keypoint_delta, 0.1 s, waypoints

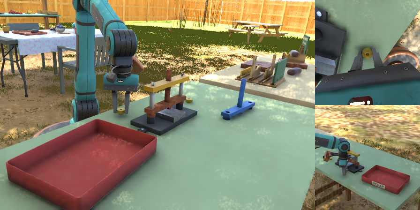R -106 347 877, 0 100 0, -100 0 1, 27. Base. Camera 372, 2 35 94, 100 -6 0

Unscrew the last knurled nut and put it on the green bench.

R500510501474500499528500499 B501500500
